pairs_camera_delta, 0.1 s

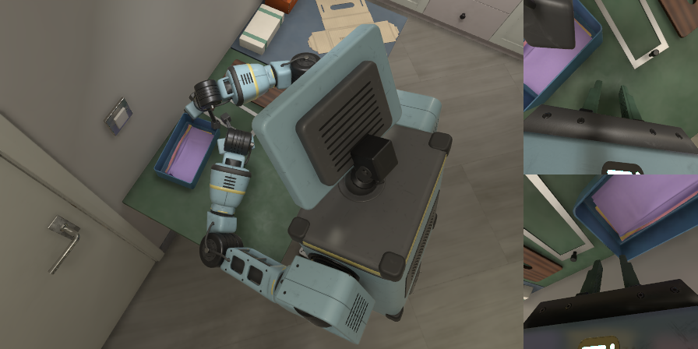R -225 -221 1364, -31 10 95, -71 64 -30, 32. L -92 -94 1316, -11 0 99, 98 -17 11, 32. Base. Camera 1302, 3 -36 -93

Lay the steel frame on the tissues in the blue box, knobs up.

R: position x=+4 y=+6 z=+2 rotation rx=+2.9 ry=-4.9 rz=-6.6 | L: position x=+23 y=-13 z=+9 rotation rx=+2.7 ry=-2.4 rz=-5.9 | base forward=+0 left=+0 turn_left=+0.0
